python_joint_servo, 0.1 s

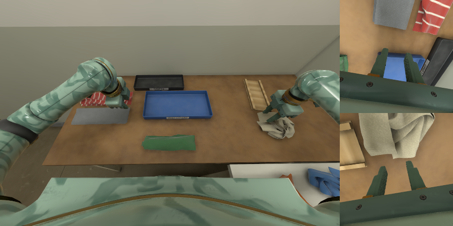R joints 25 64 -17 98 105 -117 -33, 419 -474 76, -1 0 -100, -100 5 1, 38. L joints 53 43 -51 122 98 -129 17, 455 202 131, 26 0 -97, 97 1 26, 33. Torso joints 324. Base. Head 0 58. Camera 140 0 546, 53 0 -85, 0 -100 0
right.servo_j([0.430, 1.120, -0.304, 1.703, 1.832, -2.045, -0.579])
right.gripper.move(0.038)
left.servo_j([0.933, 0.744, -0.893, 2.123, 1.712, -2.256, 0.292])
left.gripper.move(0.033)
torso.move(0.324)
base.move(0.000, 0.000, 0.000)
head.move(0.002, 1.012)

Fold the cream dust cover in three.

right.servo_j([0.357, 1.105, -0.286, 1.715, 1.768, -1.978, -0.540])
left.servo_j([0.934, 0.745, -0.894, 2.124, 1.714, -2.257, 0.294])
head.move(0.003, 1.012)
